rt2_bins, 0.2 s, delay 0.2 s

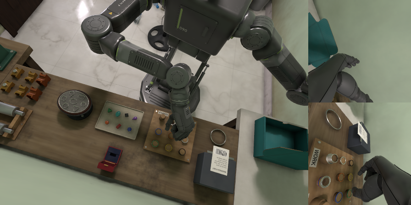R 511 128 83, 49 -15 -86, 33 94 3, 21, tips 15 22 124, 15 72 126, 6 43 74, -10 40 66, -22 39 59. L 358 384 378, 85 -51 10, -51 -77 38, 96, tips 15 12 123, 21 -106 124, 4 -106 125, -13 -107 122, -28 -104 102. Camera 686 82 685, -38 -11 -92, -48 87 9

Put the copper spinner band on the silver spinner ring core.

0 125 130 111 128 128 130 201 128 128 128 128 128 128 128 128 128 128 128 128 128 128 128 128 128 128 128 128 128 0 128 128 128 128 128 128 128 128 128 128 128 128 128 128 128
